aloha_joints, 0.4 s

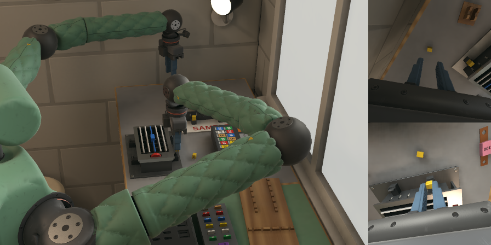R joints 108 28 -105 109 -78 79 -62, 694 8 66, 0 0 -100, -64 -77 1, 13. L joints 104 31 -110 56 108 -86 7, 1024 335 96, -1 -1 -100, -27 -96 1, 28. Torso joints 460. Base. Camera -451 -1016 1127, 64 55 -54, 66 -75 1
[1.822, 0.546, -1.926, 0.986, 1.879, -1.502, 0.114, 0.25, 1.878, 0.491, -1.832, 1.907, -1.356, 1.379, -1.089, 0.12, 0.460, 0.000, 0.000, 0.000]

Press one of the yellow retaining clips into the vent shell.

[1.778, 0.543, -1.920, 0.975, 1.852, -1.466, 0.142, 0.25, 1.879, 0.492, -1.832, 1.908, -1.355, 1.380, -1.089, 0.00, 0.460, 0.000, 0.000, 0.000]
